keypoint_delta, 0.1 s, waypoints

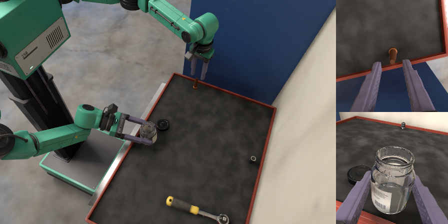R -40 781 433, 94 31 -12, -12 0 -99, 59. L 144 734 682, 2 100 -1, -83 3 56, 34. Camera 818, 3 83 56, 100 -3 0

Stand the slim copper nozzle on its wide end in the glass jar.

R500500500499500490501501510 L500502500
